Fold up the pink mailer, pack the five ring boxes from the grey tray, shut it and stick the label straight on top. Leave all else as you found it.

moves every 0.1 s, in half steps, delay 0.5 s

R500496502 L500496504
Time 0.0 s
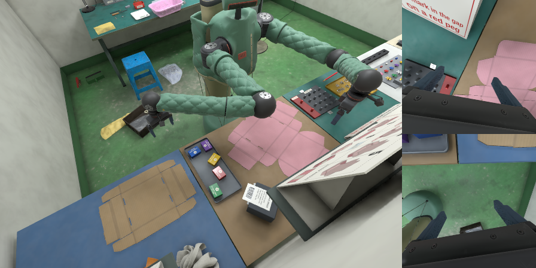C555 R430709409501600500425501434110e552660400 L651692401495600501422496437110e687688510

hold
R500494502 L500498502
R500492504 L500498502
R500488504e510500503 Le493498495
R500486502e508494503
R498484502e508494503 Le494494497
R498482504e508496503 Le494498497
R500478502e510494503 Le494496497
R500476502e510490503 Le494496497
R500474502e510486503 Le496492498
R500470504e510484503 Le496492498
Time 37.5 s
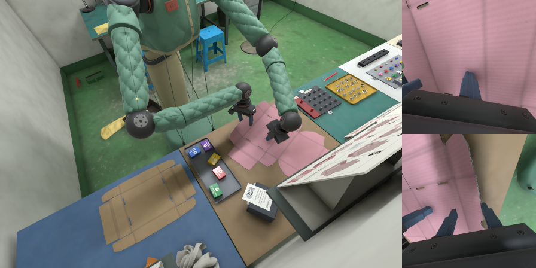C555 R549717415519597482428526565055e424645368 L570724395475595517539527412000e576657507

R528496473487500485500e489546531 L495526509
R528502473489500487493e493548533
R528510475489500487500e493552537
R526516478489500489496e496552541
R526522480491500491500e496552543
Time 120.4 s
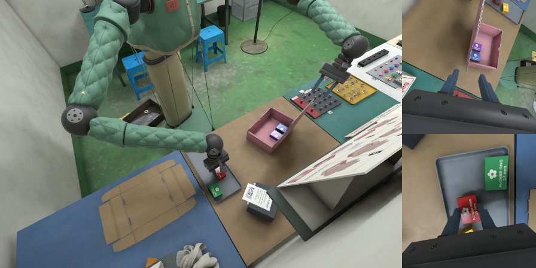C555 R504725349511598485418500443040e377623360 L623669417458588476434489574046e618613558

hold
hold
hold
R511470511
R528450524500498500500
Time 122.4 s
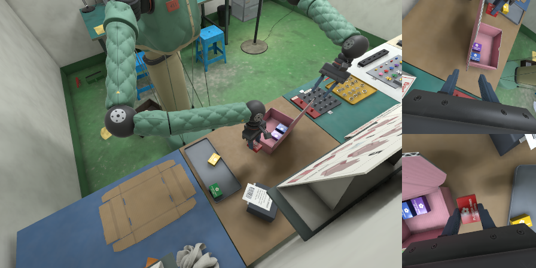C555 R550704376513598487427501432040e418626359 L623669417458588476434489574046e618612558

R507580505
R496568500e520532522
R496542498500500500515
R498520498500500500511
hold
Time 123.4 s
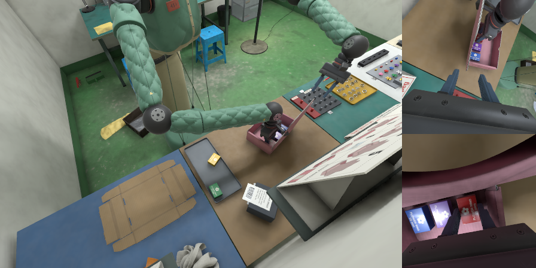C555 R572725390513598487429500429041e442638369 L623669418458588476434489574046e618612559

hold
hold
R496498498
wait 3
R496462500
R496426500500500500513
R492398497e502462482
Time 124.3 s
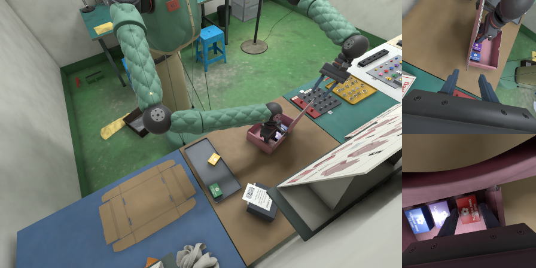C555 R572725390513598487429500429051e442638369 L623669418458588476434489574046e618612559

R479400492500504500500e492460479
R449430470500514500500e464470477
R417472451502524500500e434488480
R398494439502532500500e418498483
R394498443500536500500e419500487
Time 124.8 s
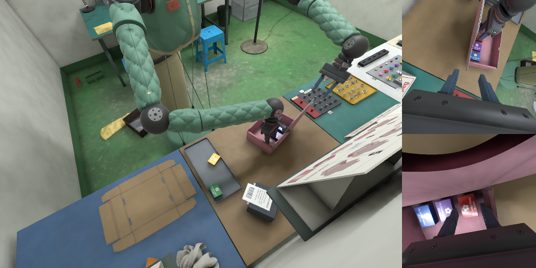C555 R572716390513598487429500429059e441636367 L623669417458588476434489574046e618612559

R393498451500544502500e421500491
R392500460500552502500e423504495
R397502471500558500500e430504498
R404504483500560500500
R409504488500560500500
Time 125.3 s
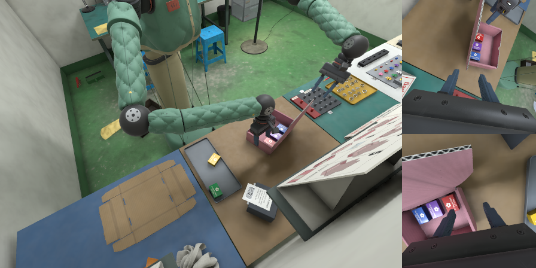C555 R553704378510598485415501447064e421628360 L623669417458588476434489574046e618612559

R409508490500560502500
R411508492500560502500
R413506494500560500500e450502507
R411508494500560500500e446498507
R413514494500560500500e449500509
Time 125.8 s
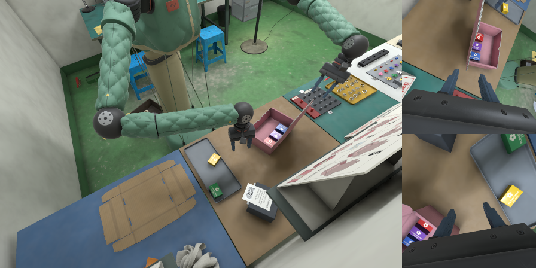C555 R530705369503598482401501489064e403628359 L623669417458588476434489574046e618612559

R437532496500544500500
R462544497500526502500
R482534500500512502500
R496512502
R500498502
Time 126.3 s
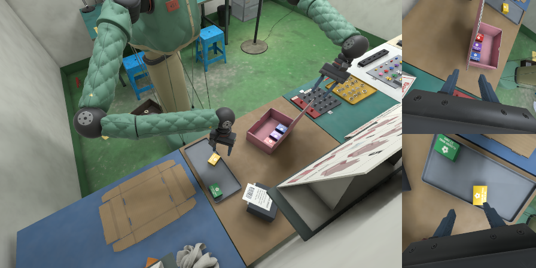C555 R508708364493598484410501543064e384628361 L623669417458588476434489574046e618613558

hold
hold
hold
R500496504
R503496506
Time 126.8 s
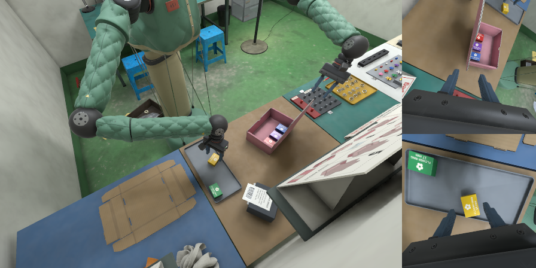C555 R501716362490598486418500558064e378630363 L623669417458588476434489574046e618613558

hold
hold
hold
R496518504
R497538506500502500500
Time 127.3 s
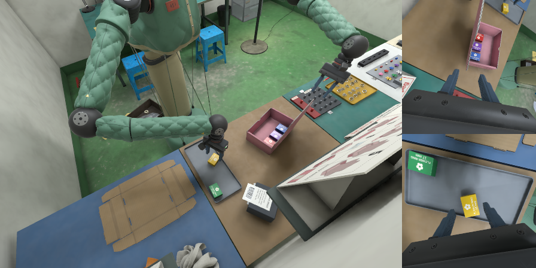C555 R501715363490598485418500558064e378630363 L622669417458588476434489574046e618613558

R497548506
R498538504
R500520502
hold
hold
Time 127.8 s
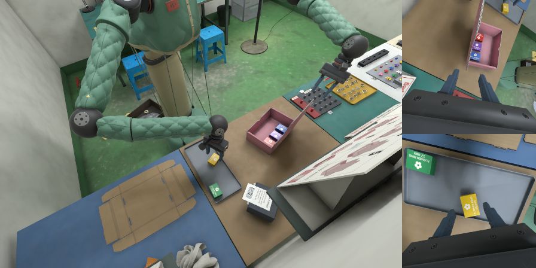C555 R500719363490598486419500558064e379631363 L623669417458588476434489574046e618613558

R498496504498500500472
hold
hold
hold
R500496502500500500490
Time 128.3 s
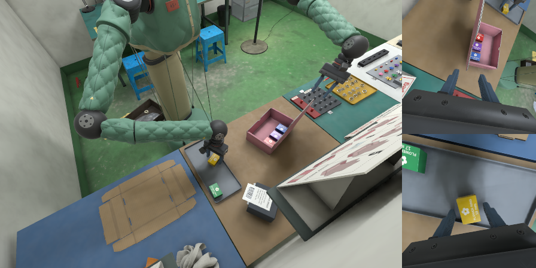C555 R500725363490598486419500558064e379634364 L623669417458588476434489574046e618613558

R500496502500500500490
R500492502500500500490
R500470502e509490493
R498446502e505480489
R500432500
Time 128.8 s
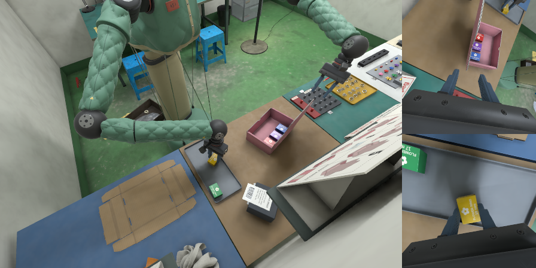C555 R500725363489598485419500558040e379634364 L623669417458588476434489574046e618613558

R498436502500500500500
R500456502
R500484502
hold
hold
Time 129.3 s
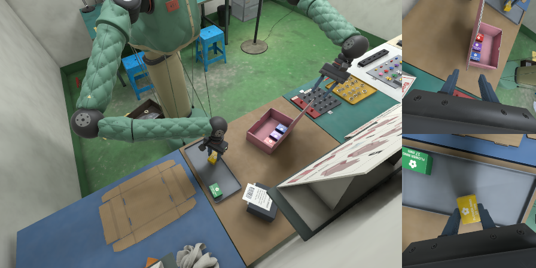C555 R500717363490598485419500558040e378630363 L623669417458588476434489574046e618613558

hold
R498496504
hold
R498496504
hold
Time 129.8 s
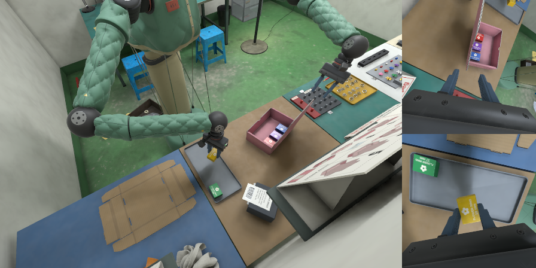C555 R500711363490598485419500558040e378628362 L623669417458588476434489574046e618613558

hold
hold
R512472505500492500500
R529452507500480500500
R553458507500464500500
R571480510500450500500e569506490
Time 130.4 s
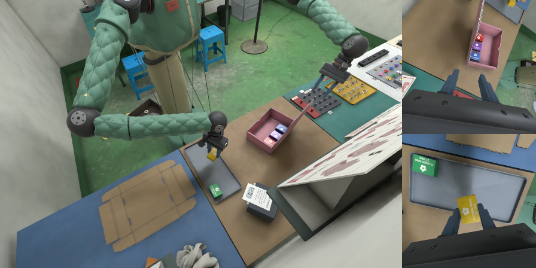C555 R500711363490598485419500558040e377628362 L623669417458588476434489574046e618613558

R581492509500444500500e579508491
R583494509500444500500e578508493
R583496509500442498500e578508495
R581496511498442498500e576506497
R581494513498442498500e578506499
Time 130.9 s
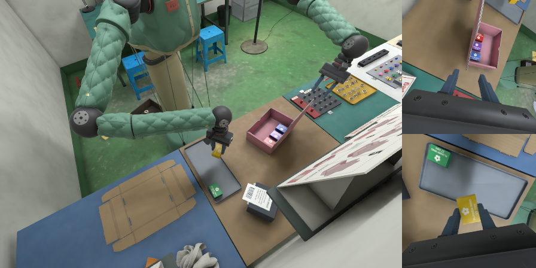C555 R510705365493598483407500537040e385627360 L623669417458588476434489574046e618613558

R584494518500442500500e582506501
R589494528500444500500e585506502
R590494544500448500500e591510508
R586496560500458500500e591514512
R579498575500468498500e592516516
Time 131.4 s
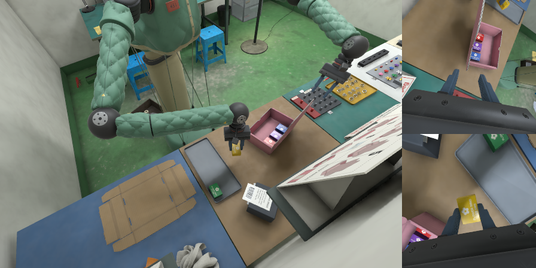C555 R531705370503598482401500486040e402628359 L623669417458588476434489574046e618612558

R570498586500476498500e588518520
R564496591500482500500e587520524
R562496591500484500500e589522528
R562498591500484500500e589520530
R565498593500484498500e591518534
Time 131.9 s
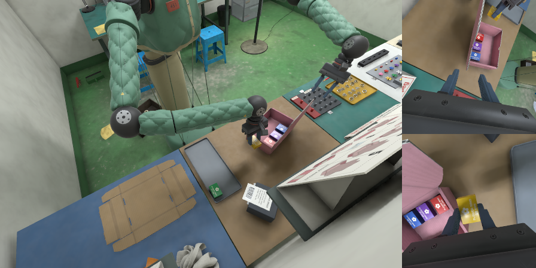C555 R552705383510598485415500447040e422629360 L623669417458588476434489574046e618613558

R562504589500486498500e588518536
R551528574500488500500
R535554553500490500500
R517574529
R503578510
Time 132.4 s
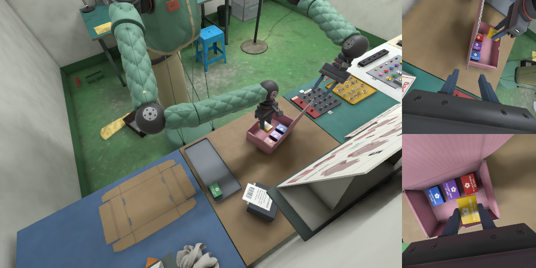C555 R567704404512598486424500435040e438632365 L623669418458588476434489574046e618613559

R496564500e510530521
R496544498500500498514e511518515
R498518500500500498511
hold
hold
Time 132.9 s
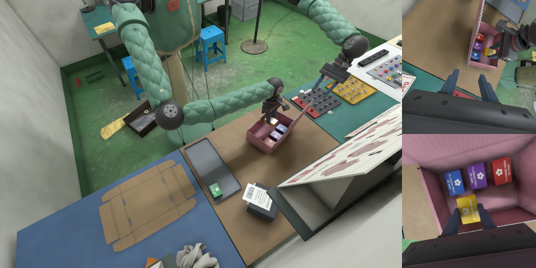C555 R577719419512598487429500429040e453641374 L623669418458588476434489574046e618613558

hold
hold
hold
hold
R498498500
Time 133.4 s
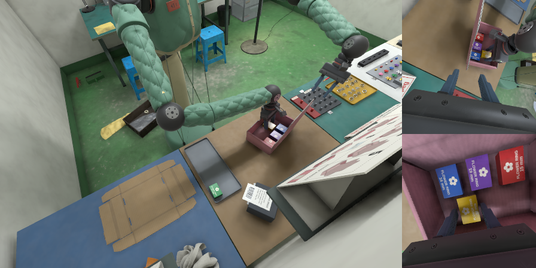C555 R577725419513598487429500429051e453643376 L623669418458588476434489574046e618613559

hold
R498498496
R498498496
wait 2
R498464500
R498430498500500500513
R495402494
R487402487e500458478
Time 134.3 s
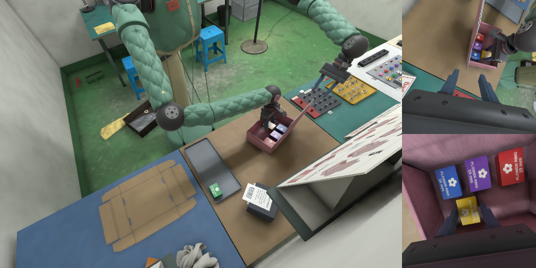C555 R577725418513598487429500429051e453643376 L623669418458588476434489574046e618613559

R466432459500502500500e475464472
R443466429e447476469
R430492410502504502500e429486470
R431496408502504500500e429486474
R431496408500504500500e430486476
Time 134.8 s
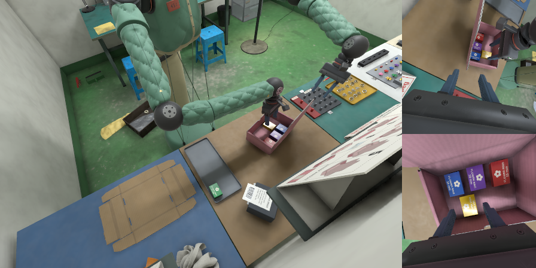C555 R576709417513598487429500429064e451637371 L623669418458588476434489574046e618613559

R430498410500504500500e430484478
R430498412500506500500
R430496412
R428498412500506500500
R428498414500508500500e439484489
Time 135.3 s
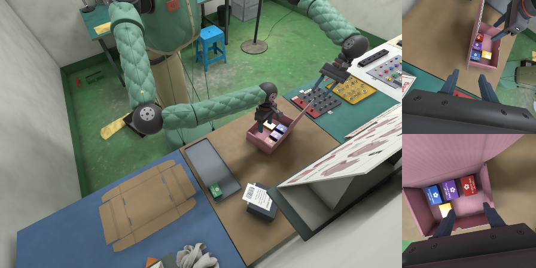C555 R561705395513598487427501431064e432630363 L623669417458588476434489574046e618613559

R424500415500510500500e439482491
R420500419500510500500e439484493
R419502421500512500500e440488497
R419504425498514500500e444488499
R419504425498514500500
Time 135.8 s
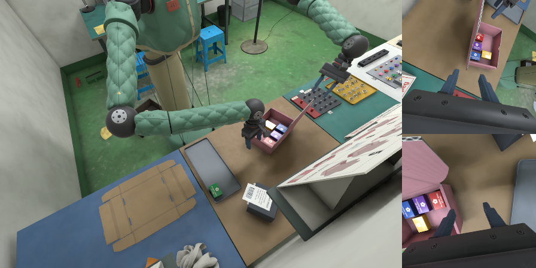C555 R545705375512598487424501435064e415627359 L623669417458588476434489574046e618613559

R419504425500514500500
R421504425500514500500
R421504425500514502500
R419508425500514502500e462486503
R423514431500512500500e468488503
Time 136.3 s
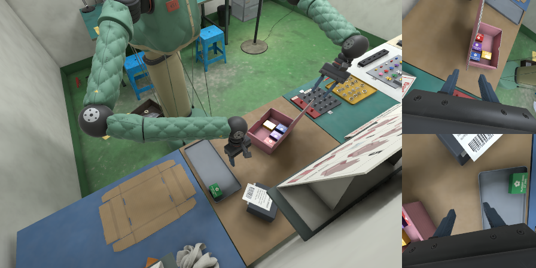C555 R523706351511598485417500444064e391620357 L623669417458588476434489574046e618613558

R445530449498510500500
R470544475
R489530491
hold
R500498504
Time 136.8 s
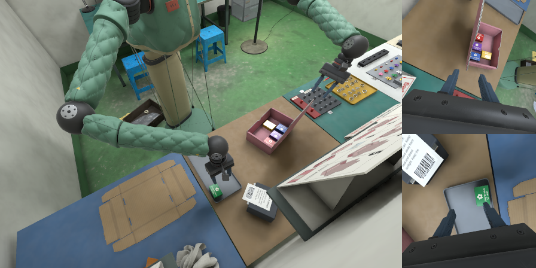C555 R505709332508598485411500454064e378617358 L622669417458588476434489574046e618613558

hold
hold
hold
R500494504
R503494506
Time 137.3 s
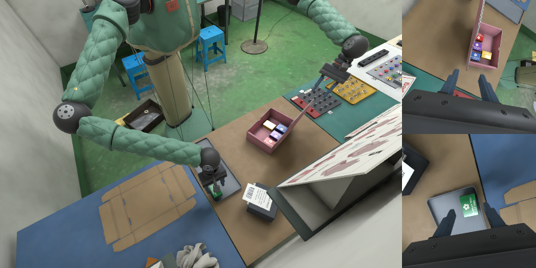C555 R499716327508598484410500457064e374617359 L623669417458588476434489574046e618613558

hold
hold
hold
R500518502
R500540500
R500546502
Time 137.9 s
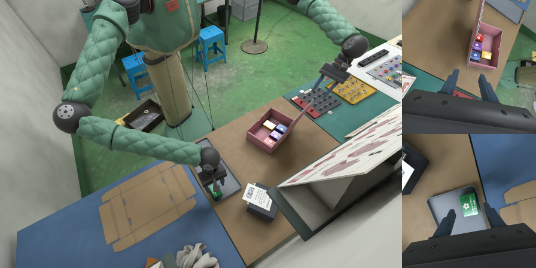C555 R499716327508598484410500457064e374617359 L622669417458588476434489574046e618613558

R500532500
R498518502
hold
R500496504
R500496502500500498472
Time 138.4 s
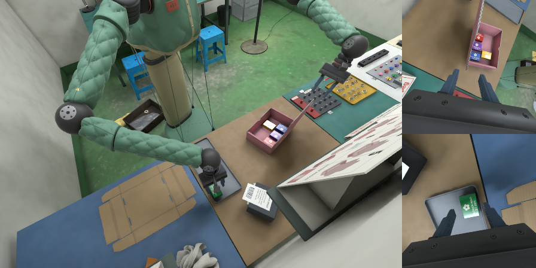C555 R499720327508598484410500457064e375619359 L623669417458588476434489574046e618613558

hold
R500496502500500500500
hold
hold
R500496502500500500490
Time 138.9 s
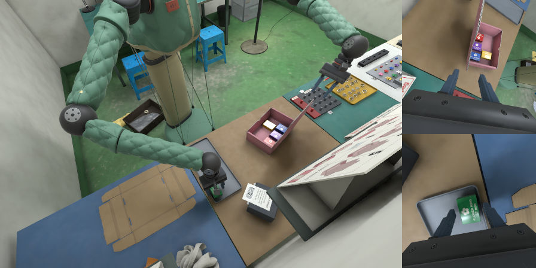C555 R499725327508598484410500457064e376622360 L622669417458588476434489574046e618613558

R500496502500500500490
R500492502500500500490
R500468502
R498444502e505482493
R498430502e503476492
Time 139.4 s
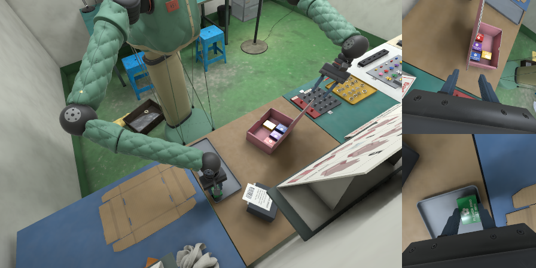C555 R499725327508598484410500457040e376622360 L623669417458588476434489574046e618613558

R496434504
R500456504
hold
hold
hold
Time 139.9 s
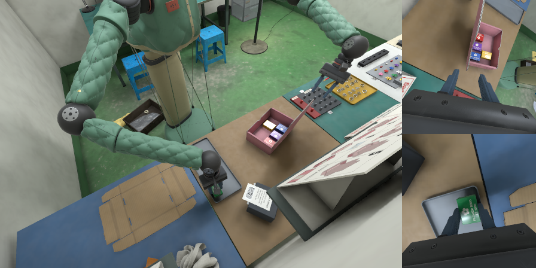C555 R499718327508598484410500457040e374617359 L623669417458588476434489574046e618613558

R509470513
R523448528498496500500
R547454550498492500500
R566482568500488500500
R579496577500486500500e578524491
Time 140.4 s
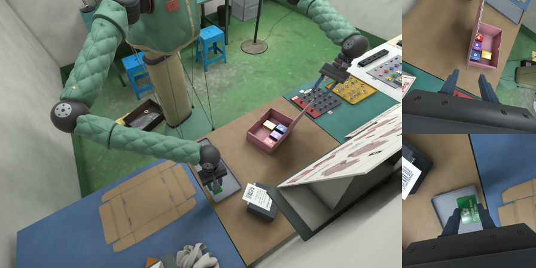C555 R499712327508598484410500457040e373616359 L623669417458588476434489574046e618613558

R579498577500486500500e582522493
R582496581500486500500e584524494
R580494581500488500500
R580494581500488500500
R577494579500486500500
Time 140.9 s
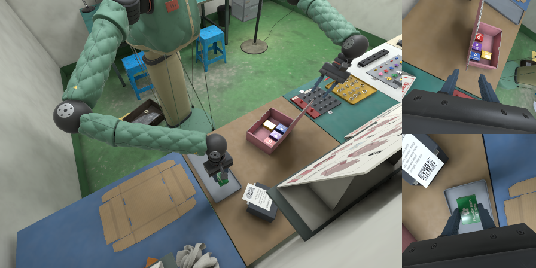C555 R510705338509598484413500451040e381617357 L623669417458588476434489574046e618613558

R576494581500486500500e589526506
R574494584500488500500e589518506
R570496586500490500500
R564498589500492500500
R563498593500492498500
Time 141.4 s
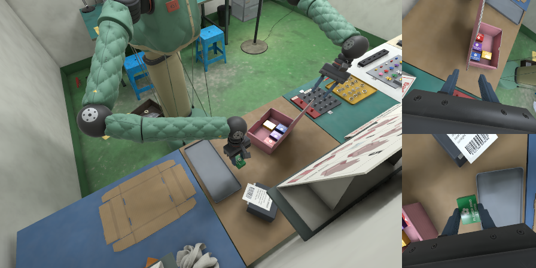C555 R530705358511598486419500441040e400623357 L623669417458588476434489574046e618613558

R561496595500492498500e586526520
R558498591500494500500e586520520
R556504591500494500500e587522524
R545528578
R531552557500498500500
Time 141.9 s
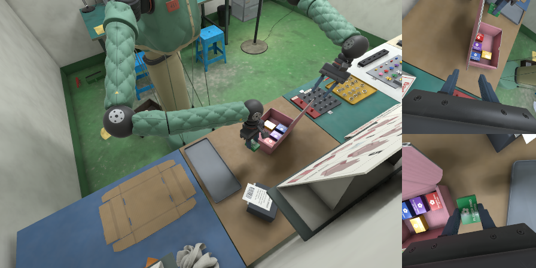C555 R547704378512598487425500434040e415626359 L623669417458588476434489574046e618613558

R515574533
R503578510
R496566498e510528517
R498544498500500498514
R498520500500498498511
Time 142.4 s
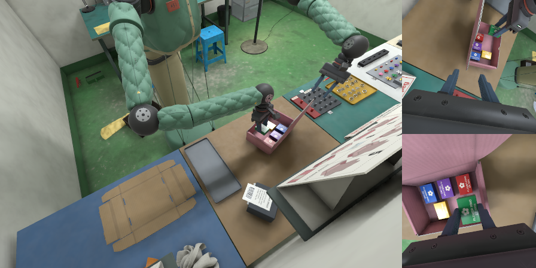C555 R562707401513598487429500430040e434632364 L623669417458588476434489575046e618613558

hold
R498496500500500500500
hold
hold
R498496500
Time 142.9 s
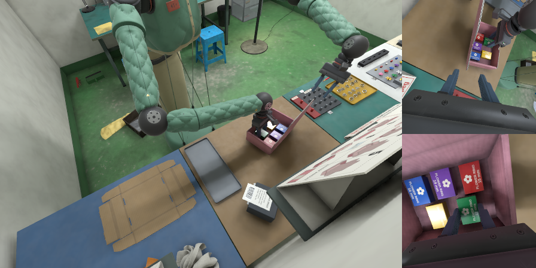C555 R564725405513598487429500430040e438641369 L623669417458588476434489574046e618613559

hold
hold
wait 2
R496498498
hold
hold
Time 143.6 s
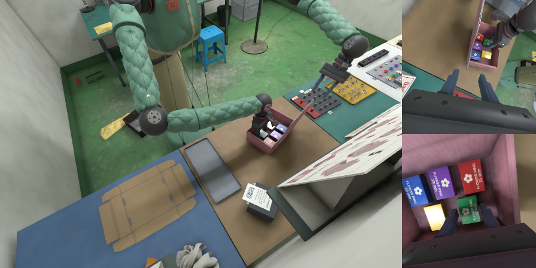C555 R564725405513598487429500429051e438641369 L623669418458588476434489574046e618613559

hold
R498466500
R498434498500500500495
R497408494500498500500e505464484
R491406491500494500500e500458480
R479408470500482498500e478452474
R463424449498470496500e455456472
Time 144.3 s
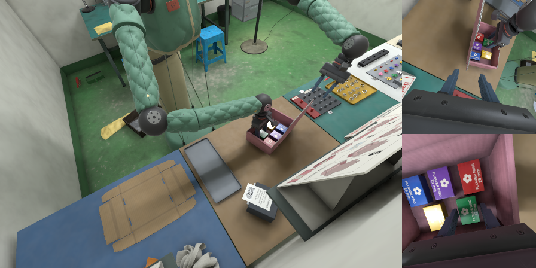C555 R564723405513598487429500429051e437640368 L623669417458588476434489574046e618613559

R454436432498464496500e439454469
R451444428497458494500e433454472
R455444422499452492500
R463448425501446492500
R480450432503442490500
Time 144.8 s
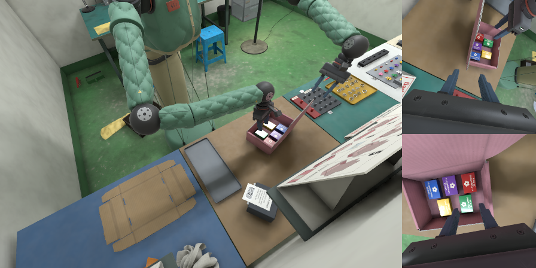C555 R560701398516598488438500421046e430628361 L623669418458588476434489575046e618612558

R496454436505438488500
R511458443507438485500
R520462450509438483500e504490498
R522466458509436483500
R524464460509436483500
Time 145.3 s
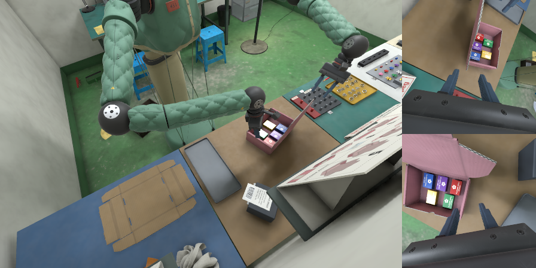C555 R548688380526597498478503402046e411616355 L623669417458588476434489574046e618613559

R527468461511436485500
R527468461511438485500
R521472466509446485500
R516478476507460487500
R507486489503478494500
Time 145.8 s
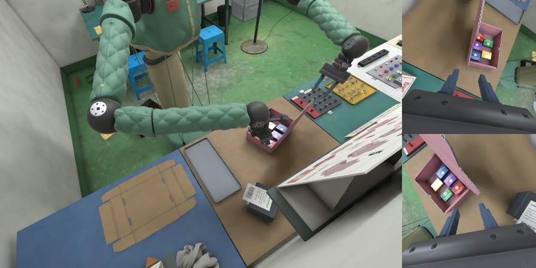C555 R551679367534592519529509405046e407613354 L623669417458588476434489574046e618613558

hold
hold
hold
hold
hold
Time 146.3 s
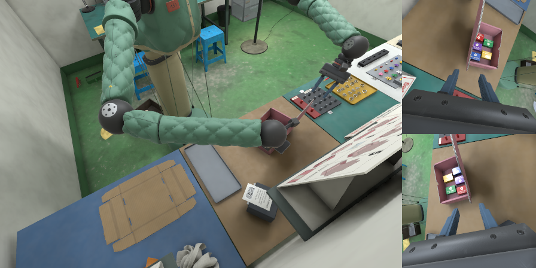C555 R555673357530586542569511429046e416615355 L623669417458588476434489574046e618613559

R502498502
R502498502
hold
hold
R507516511e531508505 L489516495
R514534521500500500470 L483534486500500500470
